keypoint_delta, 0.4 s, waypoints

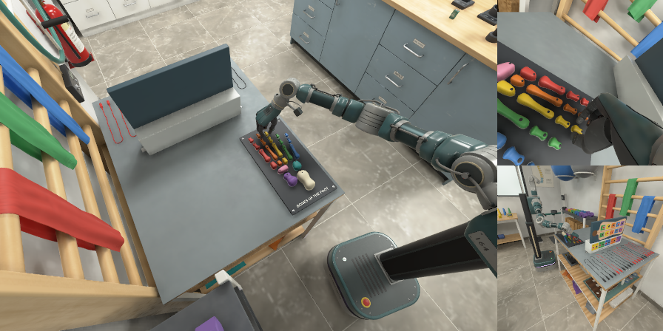R 60 862 640, 3 100 -4, -91 1 -41, 8, tips 15 30 124, 15 63 126, 6 44 74, -10 41 65, -22 39 59. Base. Camera 1692, -2 88 48, 100 2 0

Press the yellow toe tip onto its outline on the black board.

R501491500488500505503500511t500505500i500494500m500500500r500499500l500500500 B500500500
